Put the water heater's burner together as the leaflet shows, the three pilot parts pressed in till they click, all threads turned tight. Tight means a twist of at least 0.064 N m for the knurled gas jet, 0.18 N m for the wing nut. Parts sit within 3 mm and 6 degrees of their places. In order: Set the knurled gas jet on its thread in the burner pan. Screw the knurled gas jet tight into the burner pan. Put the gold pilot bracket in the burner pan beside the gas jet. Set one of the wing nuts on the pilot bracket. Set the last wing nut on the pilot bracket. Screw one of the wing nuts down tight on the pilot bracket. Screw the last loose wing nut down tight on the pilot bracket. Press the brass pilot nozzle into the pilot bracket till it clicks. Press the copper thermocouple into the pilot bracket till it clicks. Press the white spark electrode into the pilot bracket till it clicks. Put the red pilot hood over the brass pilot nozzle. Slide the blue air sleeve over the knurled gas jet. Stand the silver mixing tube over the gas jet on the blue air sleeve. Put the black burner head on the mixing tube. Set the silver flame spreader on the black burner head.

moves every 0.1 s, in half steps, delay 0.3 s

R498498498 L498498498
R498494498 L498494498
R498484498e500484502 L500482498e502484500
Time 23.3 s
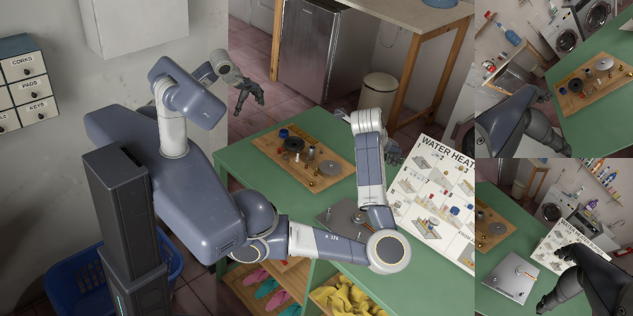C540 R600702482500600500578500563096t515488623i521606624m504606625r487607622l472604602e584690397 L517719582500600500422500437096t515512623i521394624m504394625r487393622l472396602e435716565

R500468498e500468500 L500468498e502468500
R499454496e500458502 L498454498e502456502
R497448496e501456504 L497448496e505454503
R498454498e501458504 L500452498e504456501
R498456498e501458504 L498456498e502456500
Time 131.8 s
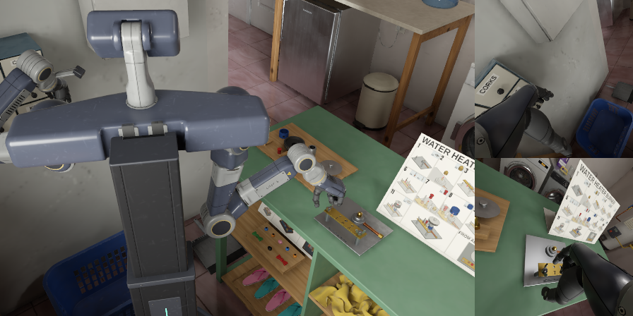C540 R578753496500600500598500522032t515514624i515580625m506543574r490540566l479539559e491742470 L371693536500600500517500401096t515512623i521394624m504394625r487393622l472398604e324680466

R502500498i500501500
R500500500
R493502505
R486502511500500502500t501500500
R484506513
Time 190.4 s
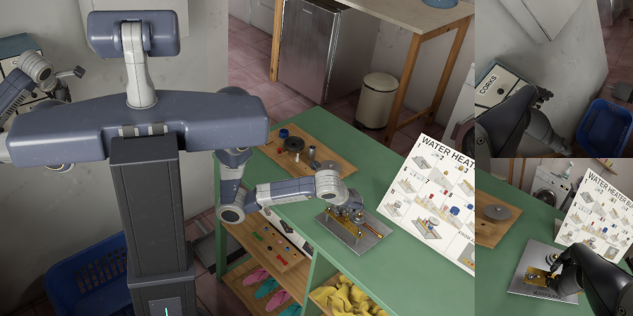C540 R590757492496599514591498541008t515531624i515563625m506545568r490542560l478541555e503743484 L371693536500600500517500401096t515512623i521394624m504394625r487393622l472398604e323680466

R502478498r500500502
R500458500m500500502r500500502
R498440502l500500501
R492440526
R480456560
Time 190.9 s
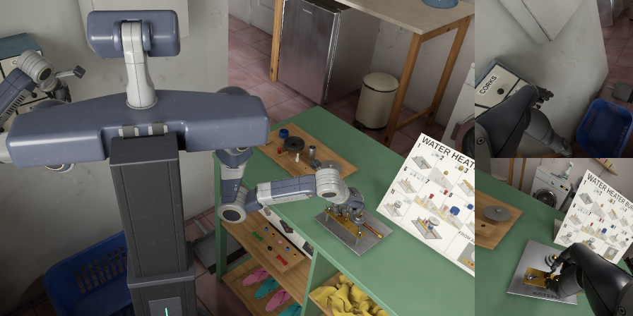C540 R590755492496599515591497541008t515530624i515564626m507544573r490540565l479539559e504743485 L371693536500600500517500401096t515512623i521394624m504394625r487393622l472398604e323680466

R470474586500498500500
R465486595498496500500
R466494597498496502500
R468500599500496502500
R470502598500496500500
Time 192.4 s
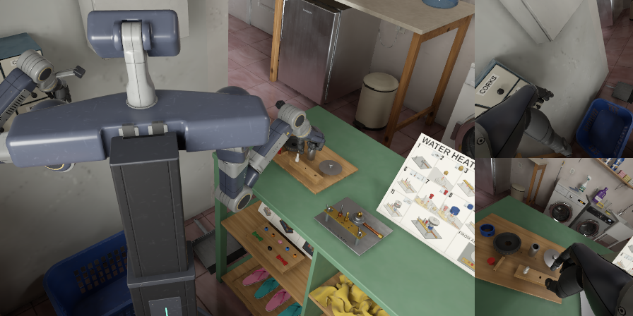C540 R566746560494599512588500548008t515530624i515563626m507543574r490540566l479539560e503741497 L371693536500600500517500401096t515512623i521394624m504394625r487393622l472398604e323680466

hold
R500500500
hold
hold
R502520498
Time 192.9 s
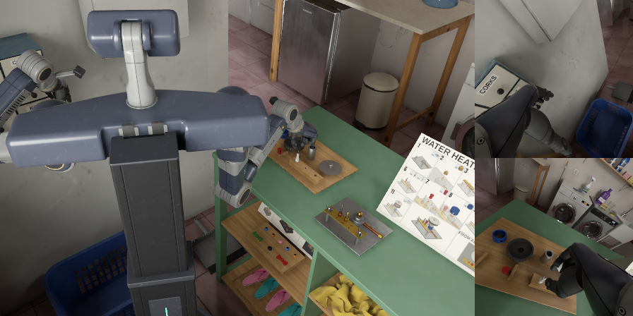C540 R563749568494599511588500548008t515530624i515563626m507543574r490540566l479539560e503740498 L371693536500600500517500401096t515512623i521394624m504394625r487393622l472398604e323680466

R504540497
R504550497
R502550498
R502540498
R502526498
R500512498
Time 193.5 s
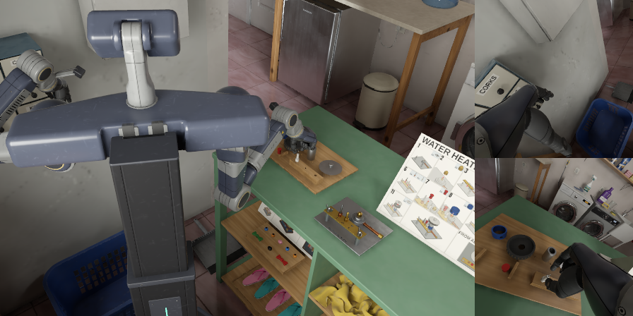C540 R564757568494599511588500548008t515530624i515563626m507543574r490540566l479539560e502742493 L371693536500600500517500401096t515512623i521394624m504394625r487393622l472398604e323680466

hold
hold
Rt500504500i501494500
Rt500505500
Rt500505500i501493500
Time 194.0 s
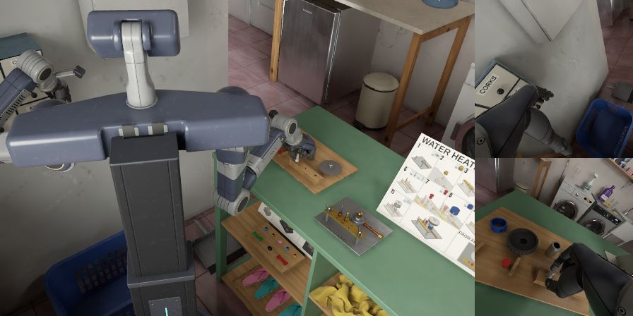C540 R564762568494599511588500548008t515530624i515563626m507543574r490540566l479539560e501742491 L371693536500600500517500401096t515512623i521394624m504394625r487393622l472398604e323680466

Rt500505500i501493500
Rt500504500i501494500
Rt500501500i500496499
Rt501505498i501493497m500500498r500500499l500500499
Rt501508497i501492496m500500497r500500497l501500497
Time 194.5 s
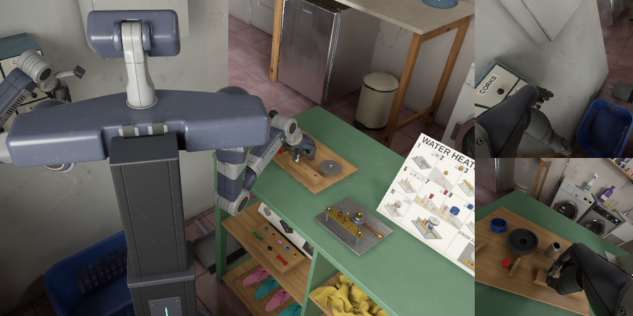C540 R564762568494599512588500548000t515536625i516556627m507544574r490540566l479539560e501742491 L371693536500600500517500401096t515512623i521394624m504394625r487393622l472398604e323680466

Rt501510497i501491497
Rm500500497r500500497
Rm500500497r500500497l500500498
Ri502490497m500500497l500500498
Rm500500497r500500497l500500498
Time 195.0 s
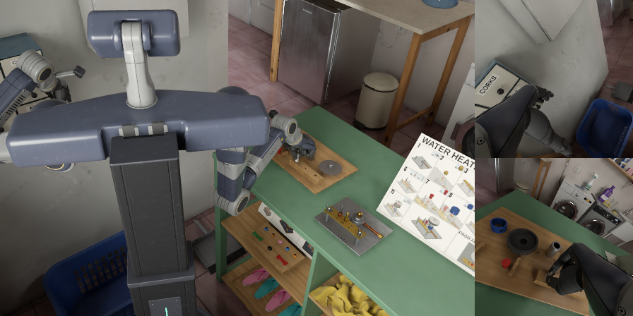C540 R564762568494599511588500548000t515536624i516555626m507544571r490540563l479539557e501742491 L371693536500600500517500401096t515512623i521394624m504394625r487393622l472398604e323680466

R502498498t500508498m500500497r500500497l500501498
R502488498
R502476498i501491497m500500497r500501498l500501498
R502462498
R501446496
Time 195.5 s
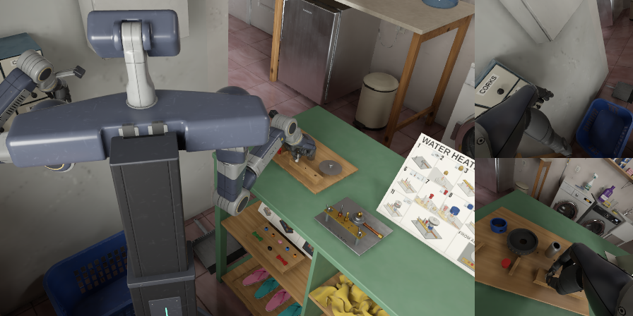C540 R564761568494599511588500548000t515536625i517554626m507544567r490540559l479540554e501742491 L371693536500600500517500401096t515512623i521394624m504394625r487393622l472398604e323680466

R504428489t501509497m500501499r499502499l500501499
R509418480
R514414463500502500500
R520416448500506500500
R526424435500508500500
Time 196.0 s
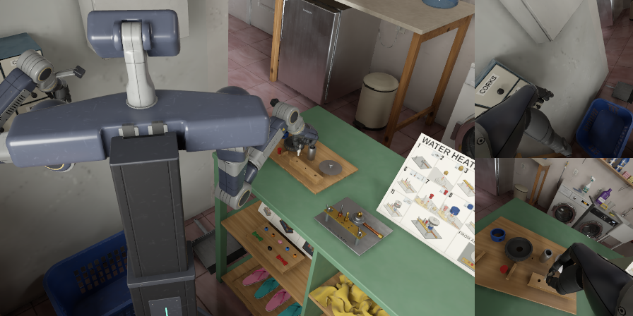C540 R564748566494599512588500548000t515536625i516554626m507544564r490542557l478541552e503741497 L371693536500600500517500401096t515512623i521394624m504394625r487393622l472398604e323680466

R530436424498508502500
R534448415498510502500
R536460411500512500500
R537470407500514500500
R537480405500514500500
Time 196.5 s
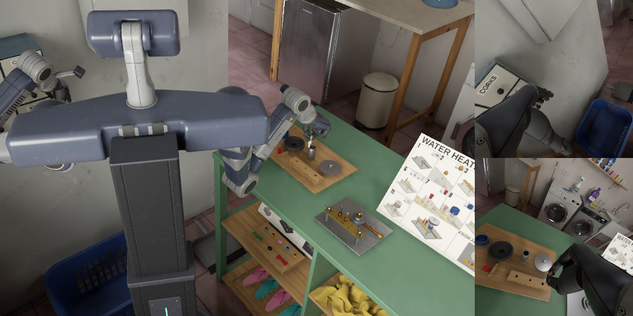C540 R572726548495599512591500542000t515536624i516554626m507545564r490542557l478542552e510736508 L371693536500600500517500401096t515512623i521394624m504394625r487393622l472398604e323680466

R538488402498514500500
R538496402498514500500
R538506402500514500500
R538514402500514500500
R537522405500512500500
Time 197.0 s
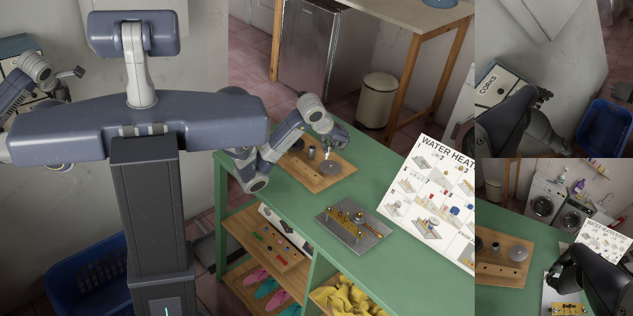C540 R581721525496599512595500531000t515536624i516554626m507545564r490542557l478542552e517735508 L371693536500600500517500401096t515512623i521394624m504394625r487393622l472398604e323680466

R535530407500512500500
R534540411498510500500
R532550415498508500500
R528560426500506500500
R523566441500504498500
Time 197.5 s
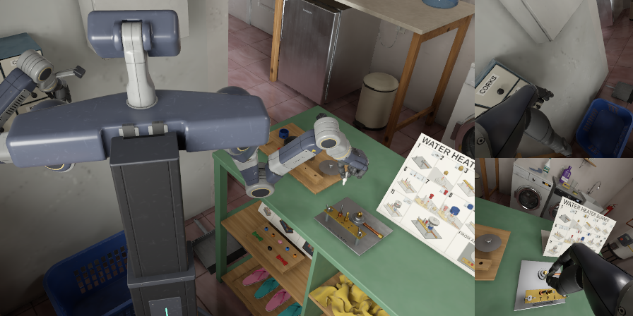C540 R592728497497599513598500518000t515536624i516554626m507545564r490542557l478542552e523736502 L372693536500600500517500401096t515512623i521394624m504394625r487393622l472398604e323680466

R515564459t502509497
R508558474
R504544487
R501530494
R501516496500502500500
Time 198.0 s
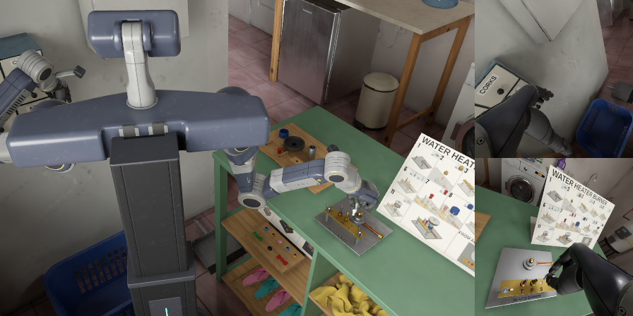C540 R598745483498599513599500516000t515536624i516554626m507545564r490542557l478542552e517740494 L372693536500600500517500401096t515512623i521394624m504394625r487393622l472398604e323680466

hold
hold
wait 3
R500500500
hold
hold
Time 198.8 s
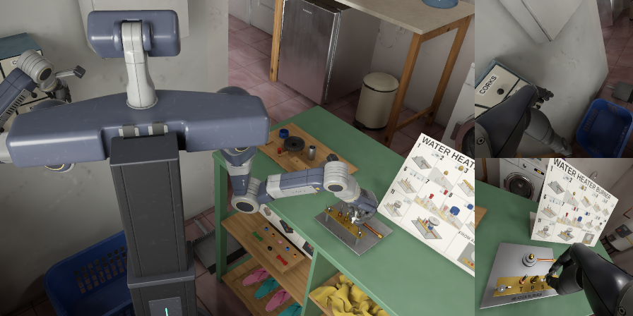C540 R598749482498599513599500515000t515536624i516554626m507545564r490542557l478542552e514741492 L371693536500600500517500401096t515512623i521394624m504394625r487393622l472398604e323680466

hold
R500502498502500498500
R498508498503500495500
R497510496505500493500
R499510494503500493500
R499510496
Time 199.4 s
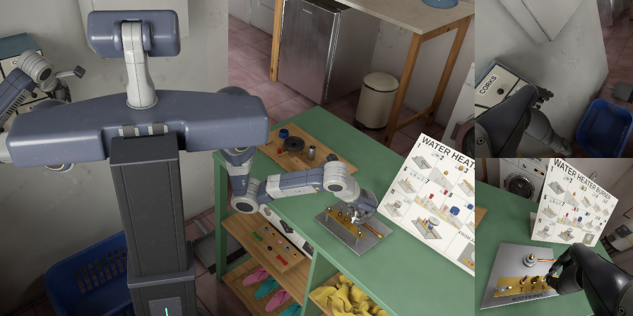C540 R598750483499599513599499515000t515536624i516554626m507545564r490542557l478542552e513741492 L372693536500600500517500401096t515512623i521394624m504394625r487393622l472398604e323680466

R500510498
R502510498
R502512498
R500512498
R500510498
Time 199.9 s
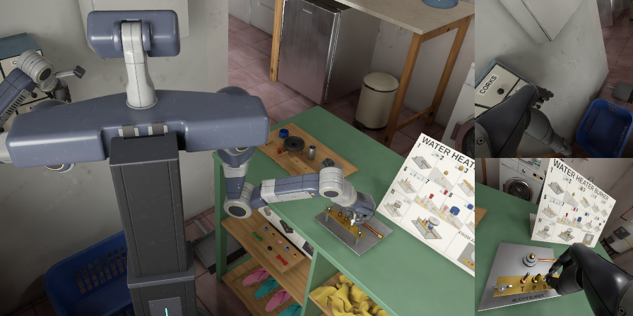C540 R597752482503599515599495515000t516536624i516554626m507545564r490542557l478542552e508742489 L371693536500600500517500401096t515512623i521394624m504394625r487393622l472398604e324680466

R500510498
R500512498
R502510498
R502506498
hold
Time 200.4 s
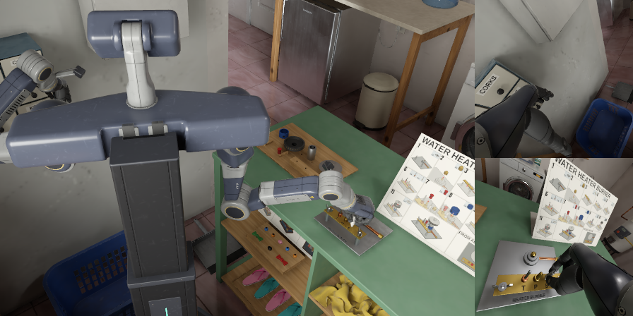C540 R597756482502599515599495515000t515536624i516554626m507545564r490542557l478542552e506743487 L371693536500600500517500401096t515512623i521394624m504394625r487393622l472398604e323680466

hold
R500506498
R500510498
R500514498
R500518498
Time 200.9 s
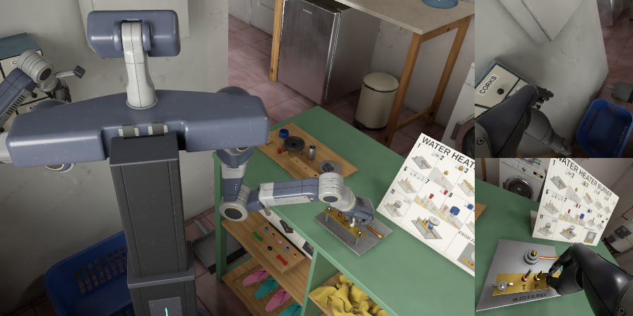C540 R598757482503599515599495515000t516536624i516554626m507545564r490542557l478542552e505743486 L371693536500600500517500401096t515512623i521394624m504394625r487393622l472398604e323680466

R500522498
R502524498
R502526500t500507498
R502528500
hold
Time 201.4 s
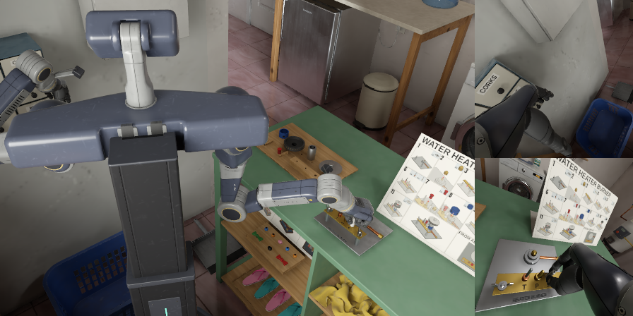C540 R598758482504599515599494515000t516537624i516555626m507545564r490542557l478542552e504743485 L371693536500600500517500401096t515512623i521394624m504394625r487393622l472398604e324680466

R500526498
R500520498
R500512498
R500506498
R500500498
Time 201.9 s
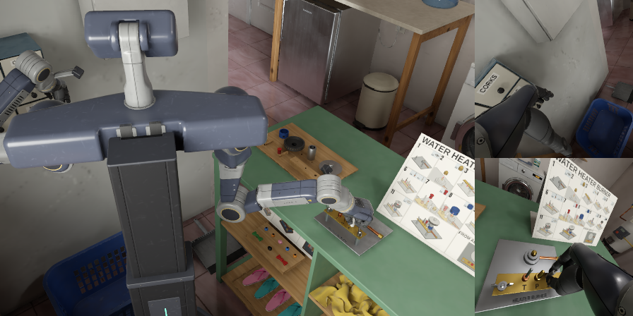C540 R598758482504599516599493515000t515537624i516555626m507545564r490542557l478542552e504743485 L371693536500600500517500401096t515512623i521394624m504394625r487393622l472398604e323680466

hold
hold
hold
Rt501504499i501495498
R500500498t500499500i500499500
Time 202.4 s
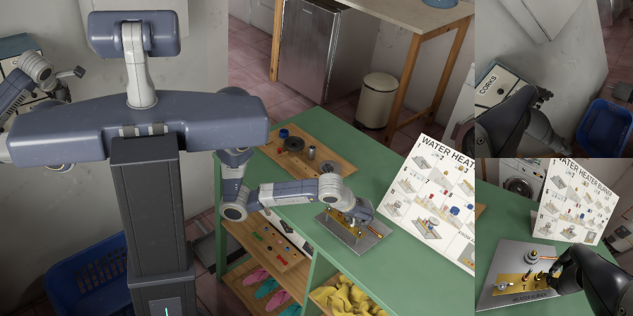C540 R597757482503599515599495515000t515536624i516555626m507545564r490542557l478542552e505743486 L371693536500600500517500401096t515512623i521394624m504394625r487393622l472398604e323680466

Rt500498500i500501500
Rt500497500i500502500
Rt500496500i500503499
Rt500494500i499509499m500500502r500500502l500500501
Rt500497500i499509499m500498504r500498503l501498503
Ri499506499m500499504r500497504l500499503
Ri499501500m500498505r500499503l501498505
Ri500498500r500500502
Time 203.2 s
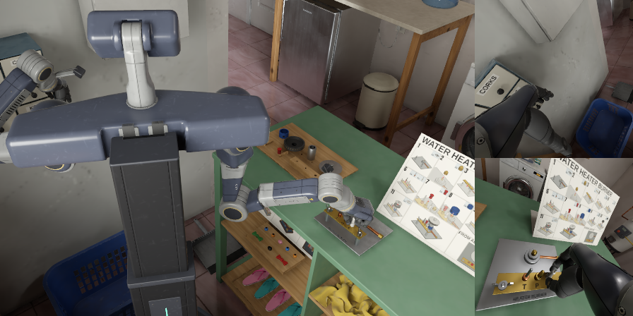C540 R597757482502599515599495515009t515530624i516563625m507544566r490542559l478541553e505743486 L371693536500600500517500401096t515512623i521394624m504394625r487393622l472398604e323680466

R502492498m500499504r500500502l501499504
R502476498r500500502l500500502
R500456502r500500502l500500502
R497438507m499501502r500500502
R487438529500498500500t500497500i500503500r500500502
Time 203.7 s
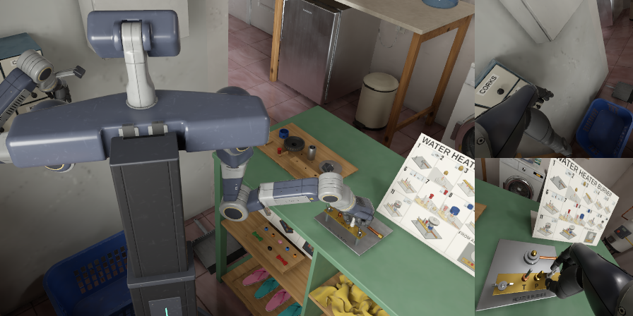C540 R597755482503599515599495515008t515530624i515564625m507542572r490540563l479539559e507743487 L371693536500600500517500401096t515512623i521394624m504394625r487393622l472398604e323680466

R470454564498492500500
R458472590496488501500m500501501
R455486597494486501500
R455494597492482499500
R455498597492478499500
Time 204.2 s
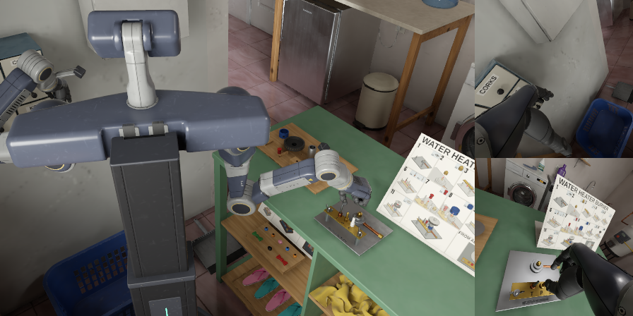C540 R592742495502599513598495520012t515528624i516566625m506543574r490540566l478539560e508742490 L372693536500600500517500401096t515512623i521394624m504394625r487393622l472398604e323680466

R455500597490476500500
R455504597489474498500
R454506599489472496500
R454508599489472496500
R456510599489472496500
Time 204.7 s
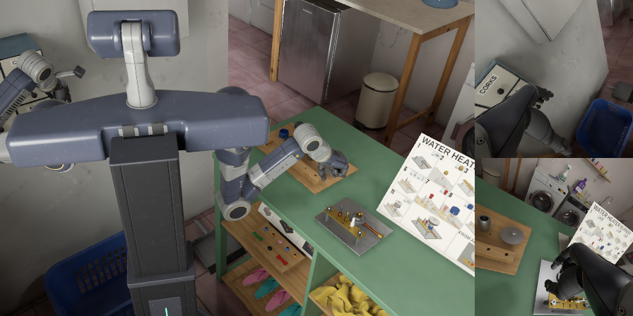C540 R579741522502600504592497540013t515527624i516567625m506544574r490540566l478539560e502743487 L371693536500600500517500401096t515512623i521394624m504394625r487393622l472398604e323680466

R455512597489472496500
R455514597491474495500
R455516597491474495500
R455518597491474493500
R455520597493476493500
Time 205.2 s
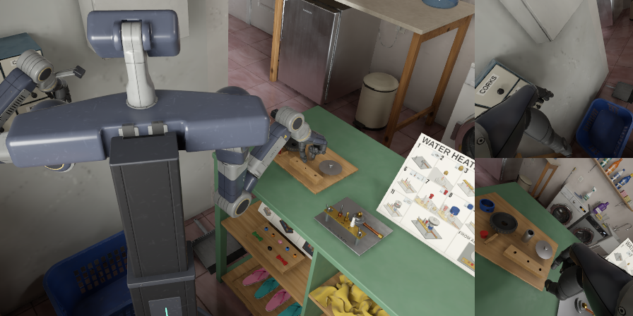C540 R566745549507600494578498562013t515527624i516567625m506544574r490540566l478539560e502742491 L371693536500600500517500401096t515512623i521394624m504394625r487393622l472398604e323680466

R455524595495480495500
R455530593495482495500
R459534584497484496500
R467538570499490496500
R476538549500494498500
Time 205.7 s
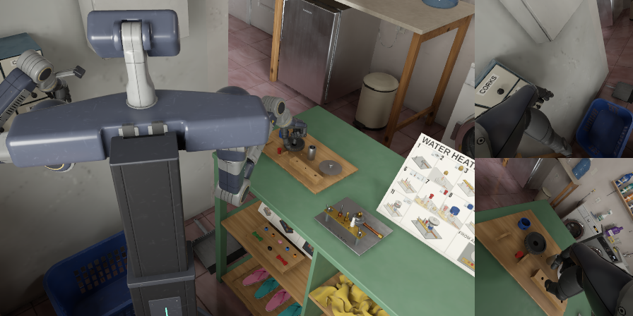C540 R554751576514598488563500577013t515527624i516567625m506544574r490540566l478539560e502740501 L371693536500600500517500401096t515512623i521394624m504394625r487393622l472398604e323680466

R486534527
R494522511
R500510502
R502502498
hold
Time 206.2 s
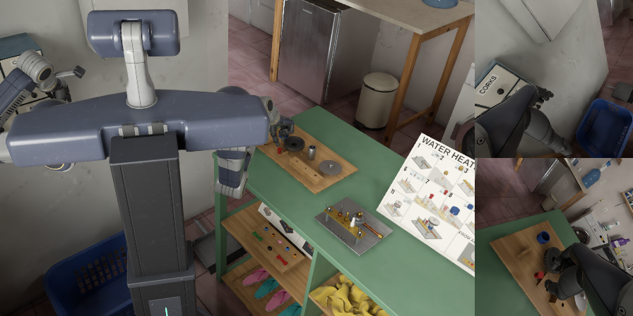C540 R548760588516598488559500581013t515527624i516567625m506544574r490540566l478539560e502738504 L371693536500600500517500401096t515512623i521394624m504394625r487393622l472398604e323680466

hold
R502514498
R504530497
R504538497
R502536500
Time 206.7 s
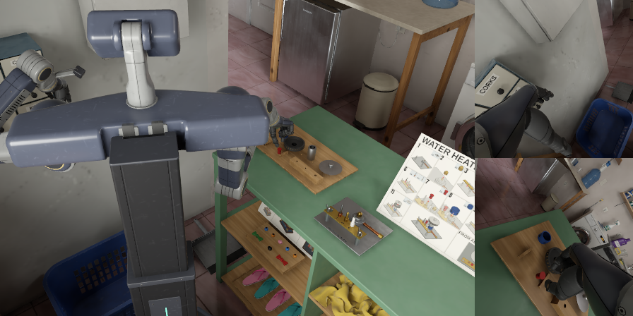C540 R548762588516598488559500581013t515527624i516567625m506544574r490540566l478539560e502739503 L371693536500600500517500401096t515512623i521394624m504394625r487393622l472398604e323680466

R502528498
R500518498
R500508498
hold
hold
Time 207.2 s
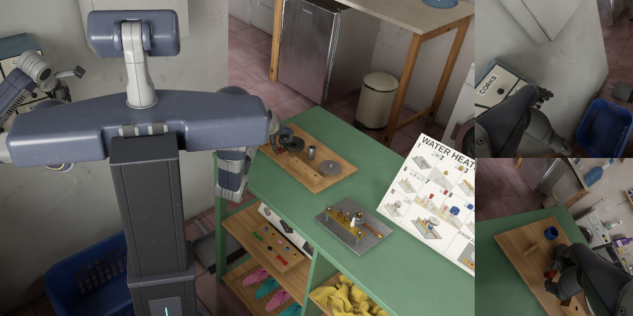C540 R548770588516598488559500581013t515527624i516567625m506544574r490540566l478539560e501740501 L371693536500600500517500401096t515512623i521394624m504394625r487393622l472398604e323680466

Rt500504500i500497500
Rt500505500i500496500
Ri500496500
Rt500504500i500496500
Rt500503500i500495500
Rt500503500
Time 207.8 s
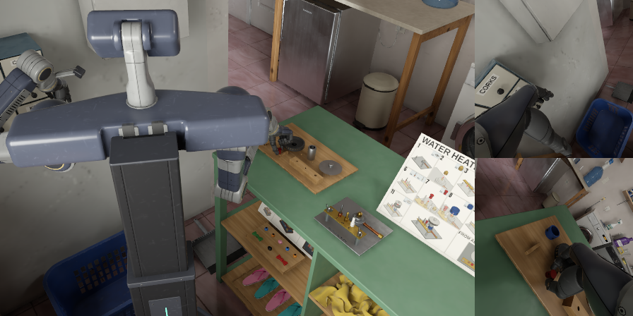C540 R548771588516598488559500581007t515531624i516563625m506544574r490540566l478539560e501740501 L371693536500600500517500401096t515512623i521394624m504394625r487393622l472398604e323680466

Rt500504500
Rt500503499i500496499
Rt500507497i501492497m500500497r500500498l501500498
Rt501507497r500500497
Rt501508498i502491497m500500497l501500497
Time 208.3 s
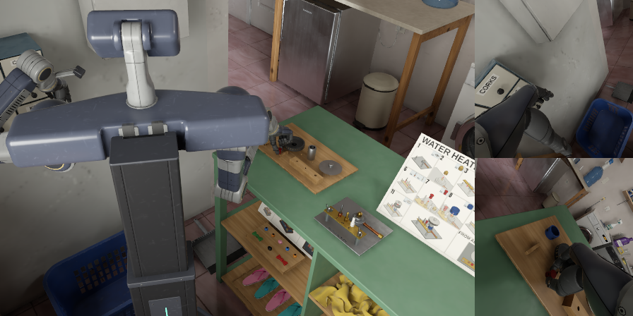C540 R548771588516598488559500581003t515534625i515560626m506544574r490540566l478539560e501740501 L371693536500600500517500401096t515512623i521394624m504394625r487393622l472398604e323680466

Ri501492498m500500497r500500497l501500497
Rm500500497r500500497
Rm500500497l501500498
Rm500500497r500501497l500500498
R502498500
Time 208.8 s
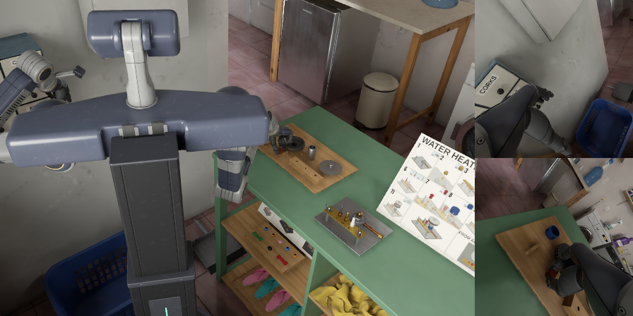C540 R548771588516598488559500581002t515534624i516559625m506544570r490540561l479539556e501740501 L371693536500600500517500401096t515512623i521394624m504394625r487393622l472398604e323680466

R502488498m500500497r500501497l500500498
R501474496
R503456491m500500497r500501498l500501498
R508444485
R517432467500502500500
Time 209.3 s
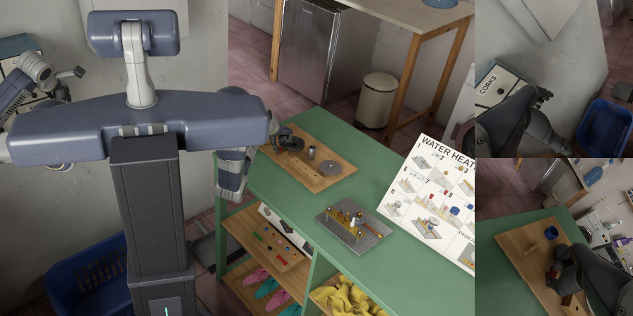C540 R548768588516598488559500581002t516535624i516559626m506544566r490541558l479539553e501739501 L371693536500600500517500401096t515512623i521394624m504394625r487393622l472398604e323680466

R524428449m500501498r500501499l500501499
R531434430500504500500
R537444417500506500500
R541454408498506502500
R543462404498508500500
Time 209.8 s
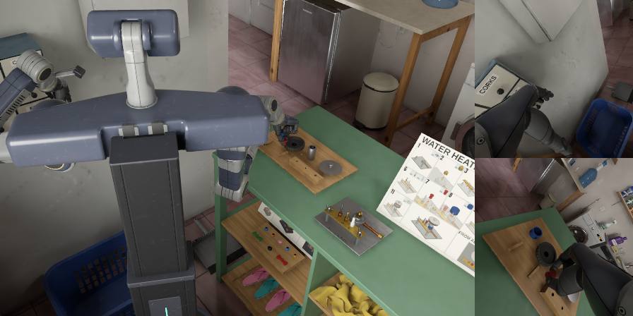C540 R553751577516598489561499580002t516535624i516559626m506545563r490542556l478541551e502739501 L371693536500600500517500401096t515512623i521394624m504394625r487393622l472398604e323680466

R545470403498510500500
R544478401498510500500
R546482401500510500500
R546486399500510500500
R546490399500510500500
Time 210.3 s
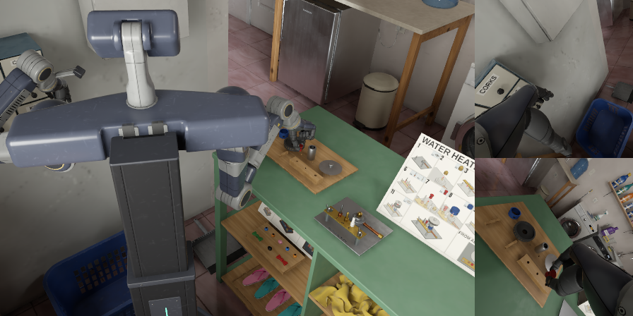C540 R564741554515598487566500575002t516535624i516559626m506545562r490542556l478541551e503741496 L371693536500600500517500401096t515512623i521394624m504394625r487393622l472398604e323680466

R544494399498510500500
R544498399498510500500
R546500399500510500500
R546502399500508500500
R546506401500508500500t499508498r499501500l500501500
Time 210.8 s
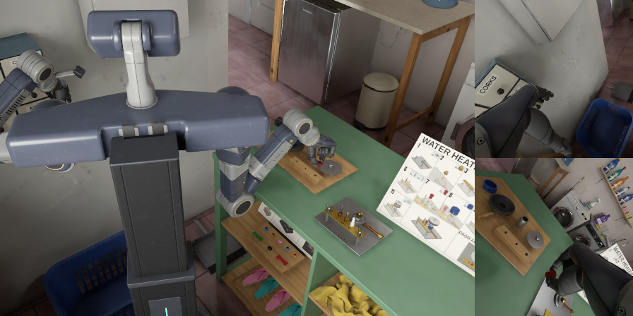C540 R577739524514598486573500568002t516535624i516559626m506545562r490542556l478541551e504742490 L371693536500600500517500401096t515512623i521394624m504394625r487393622l472398604e323680466

R545512403500506500500
R541516408500506500500
R533518421
R526520439
R519520458
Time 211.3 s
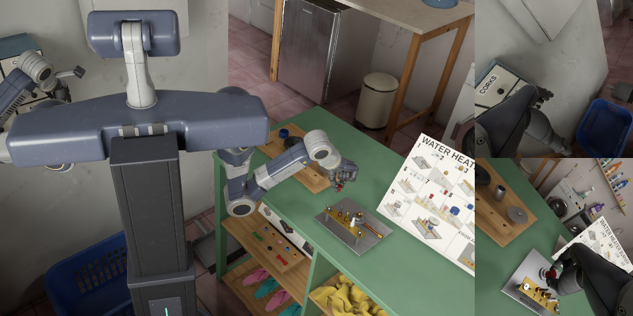C540 R589741498512598485578500563002t515535624i516559626m506545562r490543556l478542551e509742490 L371693536500600500517500401096t515512623i521394624m504394625r487393622l472398604e323680466

R512520474
hold
R501504496
R500500498
hold
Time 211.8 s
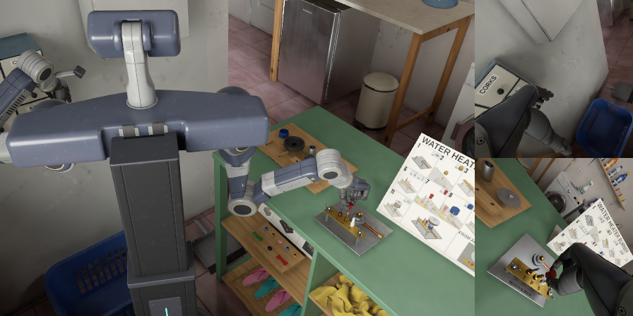C540 R593746488512598485578500563002t515535624i516559626m506545562r490543556l478542551e511742490 L372693536500600500517500401096t515512623i521394624m504394625r487393622l472398604e323680466

R500500498
R500504498501500494500
R498510498502500489500
R498512498502500489500
R498510498
R500508498502500498500
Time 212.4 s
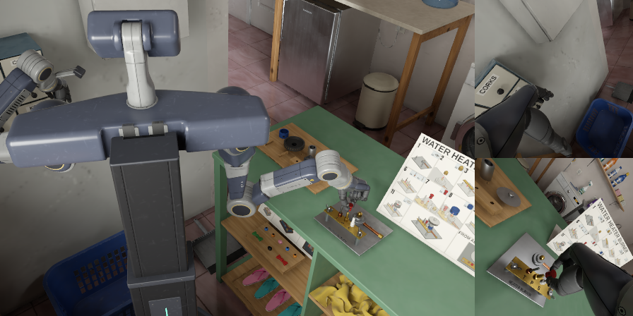C540 R593747488515598485578497563002t515535624i516559626m506545562r490543556l478542551e507743487 L372693536500600500517500401096t515512623i521394624m504394625r487393622l472398604e323680466

R502510498
R502512498
R500512498
R500510498
R500510498t501508497
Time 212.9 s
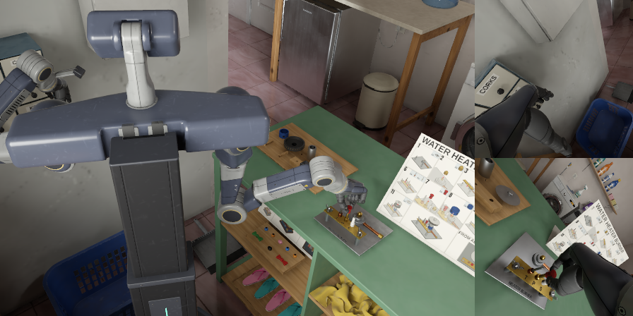C540 R593750488519597486578493563002t515535624i516559626m506545562r490543556l478542551e502743483 L371693536500600500517500401096t515512623i521394624m504394625r487393622l472398604e323680466

R502512498
R502510498
R500506500
R500504500
hold
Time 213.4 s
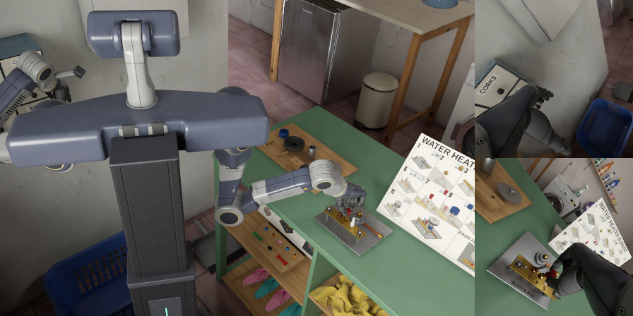C540 R593752488519597486578494563002t515535624i516559626m506545562r490543556l478542551e500743482 L371693536500600500517500401096t515512623i521394624m504394625r487393622l472398604e323680466

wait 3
R502502498
hold
hold
Rt501505499i501493498
Rt500502500i500498500
R501500496t500499500i500501500
Rt500498500i500502500
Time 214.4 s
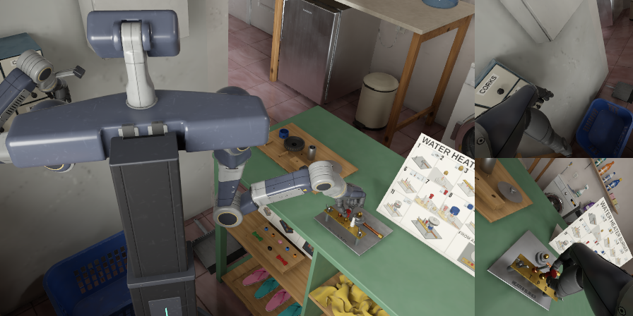C540 R593753488519597486578493563002t515535624i516559626m506545562r490543556l478542551e500743481 L371693536500600500517500401096t515512623i521394624m504394625r487393622l472398604e324680466

R502500498t500497500i500503500
Rt500496500i499504500
Rt500493500i499507500m500499505r500498503l501498502
Rm500499504r500499503l500499503
Rm500499508r500498507l501498505
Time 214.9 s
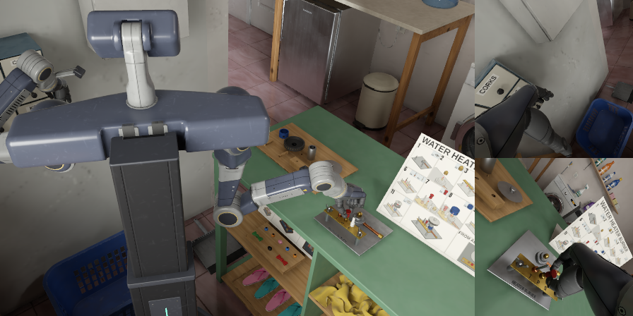C540 R593753488519597486578494563006t515532624i516562626m506545562r490543556l478542551e500743481 L371693536500600500517500401096t515512623i521394624m504394625r487393622l472398604e323680466

Rm500500505r500500504l500499503
Rr500499503l500500502
Rm500500502r500500502l500500502
R502498498m500500502
R502490498m500500502r500500502
